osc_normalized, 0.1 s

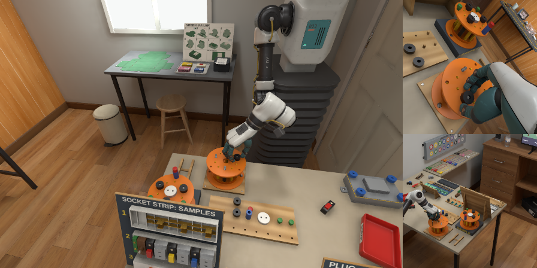R 441 -313 111, -1 0 -100, 32 -95 -1, 27, tips 15 25 124, 24 67 125, 6 68 125, -10 43 56, -22 42 50. Base. Camera 978 -398 685, -76 -6 -65, -5 100 -4

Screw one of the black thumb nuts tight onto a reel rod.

[-0.003, 0.001, 0.000, 0.000, -0.005, 0.318, 0.40, 0.000, 0.000, 0.000, 0.000, 0.009, 0.000, 0.000, 0.006, 0.000, 0.000, -0.009, 0.016, -0.001, -0.003, 0.010, 0.000, 0.000, 0.000]
